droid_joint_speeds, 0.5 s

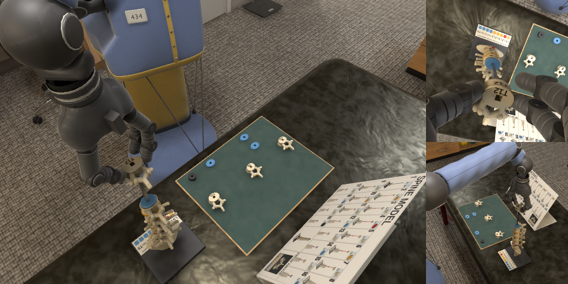R joints 142 30 -130 96 -72 45 24, 771 -216 1124, -2 8 -100, -56 83 8, 34, tips 0 -27 177, 15 31 178, -15 28 180. Torso joints 522. Base. Camera 1097 -185 1551, -56 23 -79, 41 91 -3

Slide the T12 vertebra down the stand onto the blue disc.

[-0.09, 0.05, 0.03, 0.08, 0.06, -0.11, 0.08, 0.88, 0.000, 0.000, 0.000, 0.000, 0.000, 0.000, 0.000, 0.000, 0.000, 0.000, 0.000, 0.000, 0.000]
